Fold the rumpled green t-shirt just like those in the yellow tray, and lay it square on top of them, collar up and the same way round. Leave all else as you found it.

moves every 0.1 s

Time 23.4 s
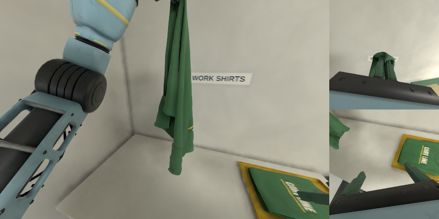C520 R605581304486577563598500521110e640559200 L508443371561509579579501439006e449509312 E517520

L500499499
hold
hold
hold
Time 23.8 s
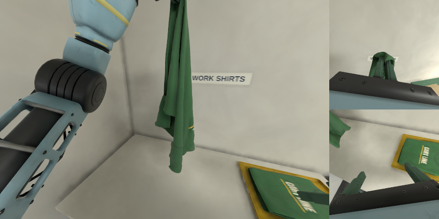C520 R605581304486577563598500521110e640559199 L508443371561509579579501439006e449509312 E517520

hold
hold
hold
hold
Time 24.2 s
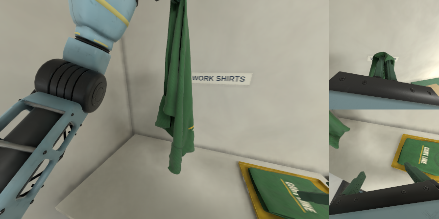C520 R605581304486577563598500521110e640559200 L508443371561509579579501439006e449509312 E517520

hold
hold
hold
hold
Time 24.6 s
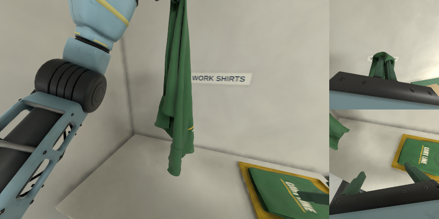C520 R605581304486577563598500521110e640559200 L508443371561509579579501439006e449509312 E517520

hold
hold
hold
hold
hold
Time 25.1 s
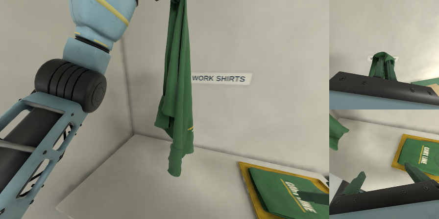C520 R605581304486577563598500521110e640559200 L508443371561509579579501439006e449509312 E517520

hold
hold
hold
hold
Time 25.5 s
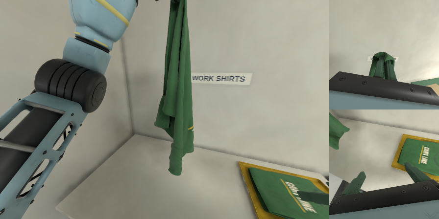C520 R605581304486577563598500521110e640559200 L508443371561509579579501439006e449509312 E517520

hold
hold
hold
hold
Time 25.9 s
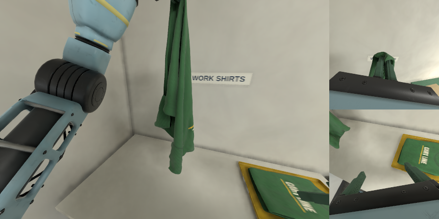C520 R605581304486576563598500521110e640559200 L508443371561509579579501439006e449509312 E517520

hold
R499500500500500500467
R492498503502500501500
R484495506505500501500
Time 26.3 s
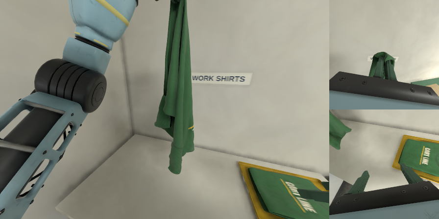C520 R603580305486575565598500521082e640559200 L508443371561509579579501439006e449509312 E517520

R478493508508499501500
R475492509509500502500
R472491510510500502500
R468490511511500502500
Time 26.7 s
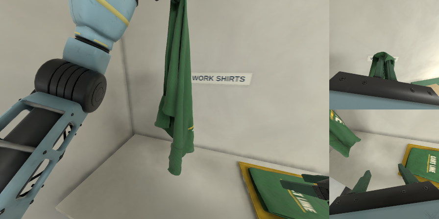C520 R591576309484565575598499521077e640561204 L508443371561509579579501439006e449509312 E517520

R465489512512500503500
R463488513512500503500
R461487514513499503500
R459487514514499503500
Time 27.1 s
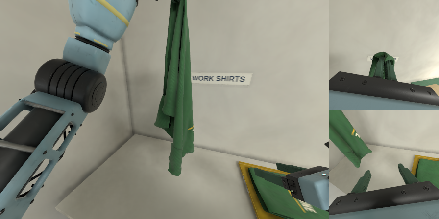C520 R574571315481548585598500522077e639566215 L508443371561509579579501439006e449509312 E517520

R457487514515500503500
R457486514515500503500
R456485514514500503500
R456485513514501503500
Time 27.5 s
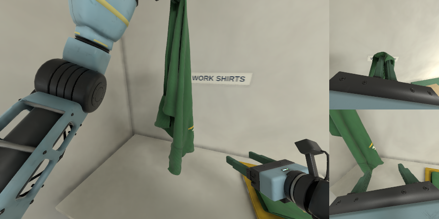C520 R555564321479528594598500522077e632577234 L508443371561509579579501439006e449509312 E517520

R457485512513503502500
R465487510509503501500e468520542
R482493505e481512522
R496499501501500500500
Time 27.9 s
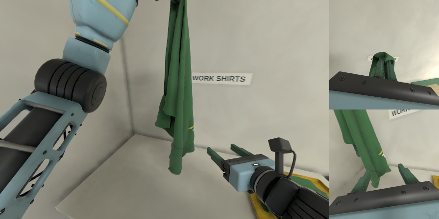C520 R543560324482517597598499518077e620585251 L508443371561509579579500439006e449509312 E517520

hold
hold
hold
R499500500
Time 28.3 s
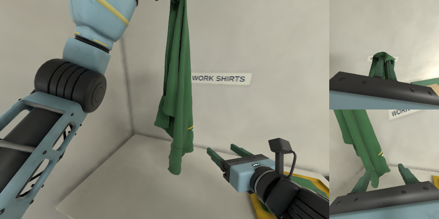C520 R543560324482517597598499519077e620585251 L508443371561509579579501439006e449509312 E517520

hold
hold
hold
hold
hold
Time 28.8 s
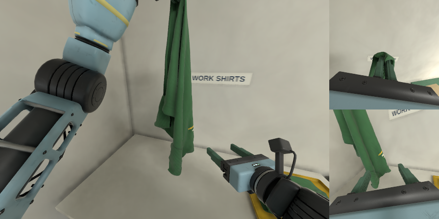C520 R543560324482517597598499519077e620585251 L508443371561509579579501439006e449509312 E517520

hold
hold
hold
hold
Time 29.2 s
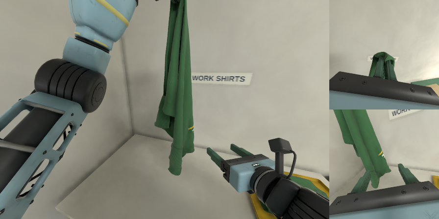C520 R543560324482517597598499519077e620585251 L508443371561509579579501439006e449509312 E517520

hold
hold
hold
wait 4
R498499501 L500501501500498500500
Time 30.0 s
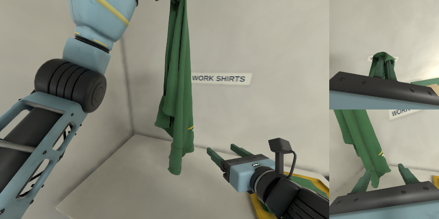C520 R543560324482517597598499519077e620585251 L508443371560509579579501439006e449509312 E517520

R495498502499501500500 L500503502500495499500
R493498503 L500504503500494499500
R492498504498501500500 L500505504500493500500
R492497504497502500500 L500506504500492500500
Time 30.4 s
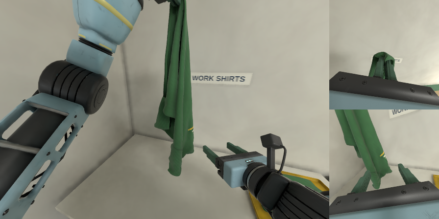C520 R540559326483519597599500517077e617584256 L508445373552508585585500448006e450510312 E517520

R491496505497502500500 L500506504500491500500
R490496505498502499500 L500506505500490500500
R489497505498502499500 L500507505500490500500
R488496505497502500500 L500508505500489500500
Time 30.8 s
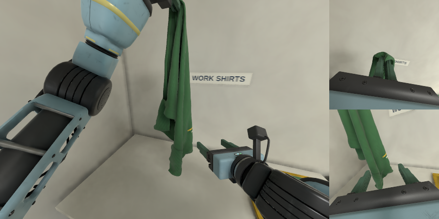C520 R535558328486523596599500514077e611582263 L508448375539509592592500461006e451511313 E517520

R488496506496502500500 L499508505500488500500
R488496506497502499500 L499507504500488500500
R488496506497502499500 L499507505500488500500
R487495506497503500500e485485516 L500508505501488500500
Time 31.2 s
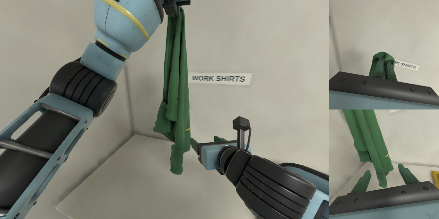C520 R530556331490528595599500511077e604578271 L508452377521509597598500479006e455511312 E517520

R487495506496503500500e489478515 L500509505500488500500
R487495506496502500500e491474512 L499509505500487499500
R488496506497502500500e492474511 L499507504500487499500
R488496506497502500500e491474510 L500507504500488500500
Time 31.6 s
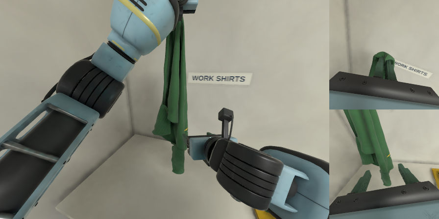C520 R524554334493533594600500507077e599567276 L508456379502509600600499498006e459510310 E517520

R488496506497502500500e490475509 L499509504500489500500
R488495505497502500500e489478507 L499506502501489500500
R489497505497502500500e489482507 L499507504500489500500
R490496505497502500500e489484506 L500507503500490500500
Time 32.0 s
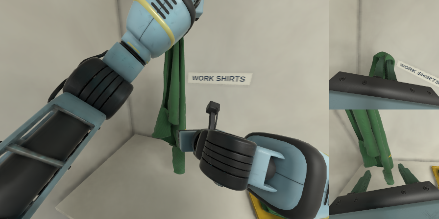C520 R519552336496538593600500504077e595558280 L507459381485509599599500515006e465510307 E517520

R491497504497502499500e489486505 L500507503500491500500
R491496503498501499500e491485504 L500504502500492500500
R492498503498501500500e493487503 L500506502500493500500
R494498503498501500500e494488503 L500505502500493500500
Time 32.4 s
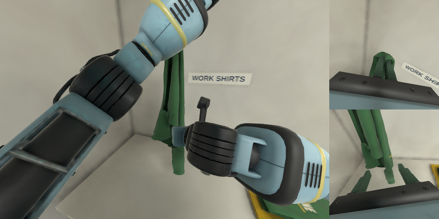C520 R515551338499541591600500502077e590552282 L507462382474509596596500526006e471509304 E517520

R495496503499501500500e495488501 L500502501501495500500
Re497494500 L500501500501497500500
L499500500500499500500
hold
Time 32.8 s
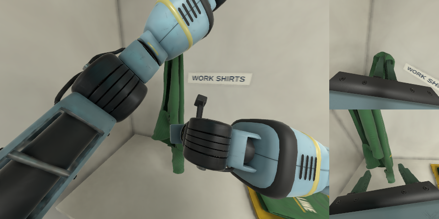C520 R514551339499542591600500501077e589549283 L507462383470509595595500530006e474508302 E517520

hold
hold
hold
hold
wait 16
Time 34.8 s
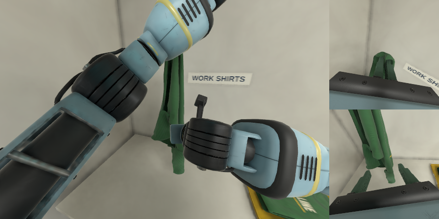C520 R514551339499542591600500501077e589549282 L507462383470509595595500530006e473508302 E517520

R499500501500500500489
R496501506502502500500e496492501
R493502513504503500500e492486502
R490502518505504500500e487490504
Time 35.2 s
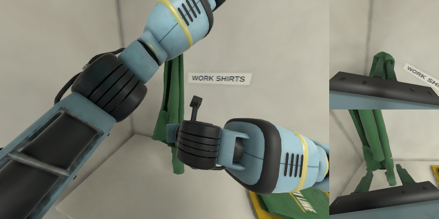C520 R512551343502538592600500498066e587545283 L507462383470509595595500530006e473508302 E517520

R489503521506505499500e482491505
R488503522507505499500e480487505
R488503522507505500500e479486504
R489503519506505500500e480487503
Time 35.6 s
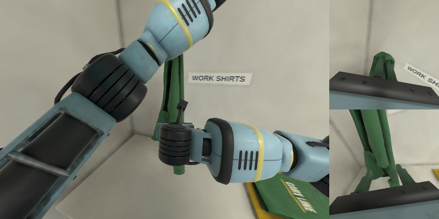C520 R507553352510529595599500489066e579541285 L507462383470509595595500530006e473509302 E517520

R492501514505504500500e483486501
R496501507e492492500
R499500502501500500500
hold
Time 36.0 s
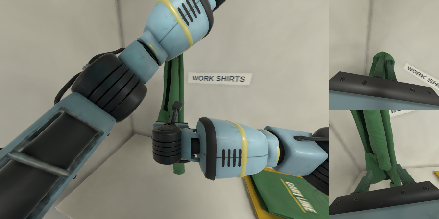C520 R505553355513525596599500487066e574537285 L507462383470509595595500530006e473508302 E517520

hold
hold
hold
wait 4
R501501506501500500491
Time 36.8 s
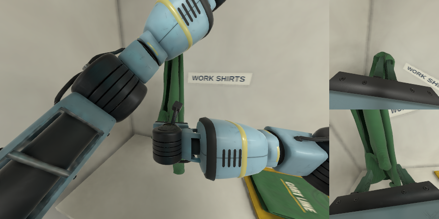C520 R505553355512525596599500487066e574537285 L507462383470509595595500530006e473508302 E517520

R502502512502501500500e497494500
R502503517503501499500e493489499
R502502519503501499500e492489498
R503502520503501500500e491489498
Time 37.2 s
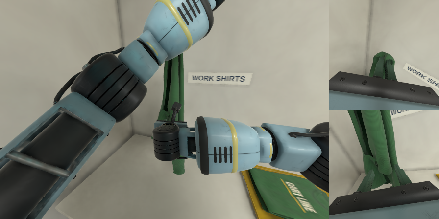C520 R506554362514521597599500486057e571534285 L507462382470509595595500530006e473508302 E517520

R503504520503502500500e490491499
R502504517503501499500e490495500
R502501513e493496500
R501500507501500500500e496497500
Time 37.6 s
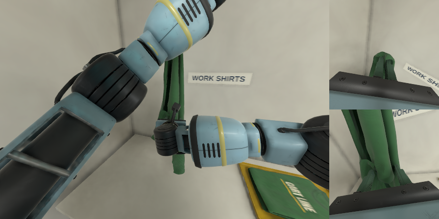C520 R507555370516517597599499484057e568531285 L507462383470509595595500530006e473508302 E517520

hold
hold
hold
hold
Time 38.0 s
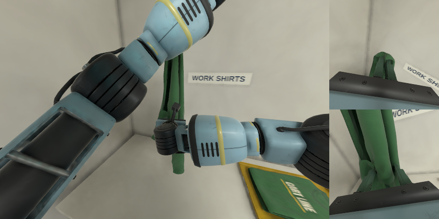C520 R507555370516517597599500484057e567530285 L507462382470509595595500530006e473508302 E517520

L500500500
hold
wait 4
R500500500500500500460
R500500500500500500460
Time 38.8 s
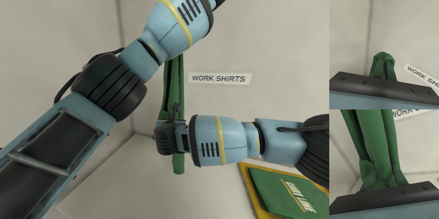C520 R507556370516517597599500484040e567531285 L507462382470509595595500530006e473508302 E517520

R500500501500500500460
R500500500500500500490
R500500500500500500491
R500500500500500500490
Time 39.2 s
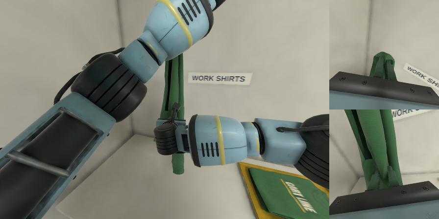C520 R507556371516517597599500484013e567531285 L507462382470509595595500530006e473508302 E517520

R500500500500500500490
R500500500500500500494
R500500500500500500495
hold
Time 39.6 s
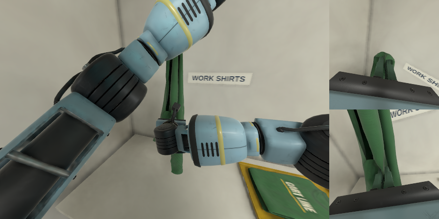C520 R507556371516517597599500484005e567531285 L507462382470509595595500530006e473508302 E517520

hold
hold
R500500500500500500490
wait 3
R500501501
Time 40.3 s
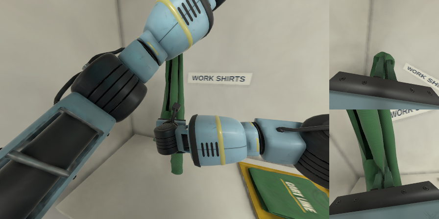C520 R507556371516517597599500484004e567531285 L507462382470509595595500530006e473508302 E517520

hold
R500501501
R501501501
R501501501
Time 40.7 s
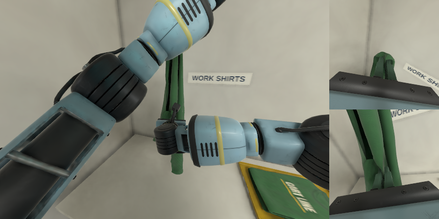C520 R507556371516517597599500484004e567531285 L507462382470509595595500530006e473508302 E517520

hold
R500500501
hold
hold
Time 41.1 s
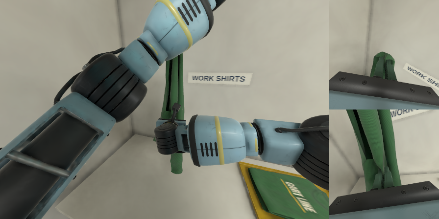C520 R507556372516517597599500484004e567531285 L507462382470509595595500530006e473508302 E517520

hold
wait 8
R506498496 L499500500500502500500
R513495493 L497500500500503500500
R518493492501499500500 L495500500500504500500
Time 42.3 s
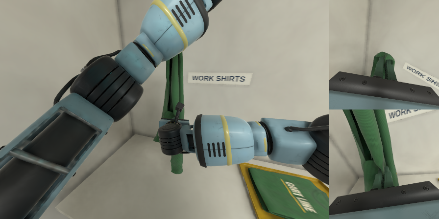C520 R511555369516517597599500484004e570530284 L507462382473509596596500527006e471509304 E517520

R521492491 L495499499500505500500
R523490490 L494500500500506500500
R524488489500499500500 L493501500500507500500
R526487489 L493501500500507500500
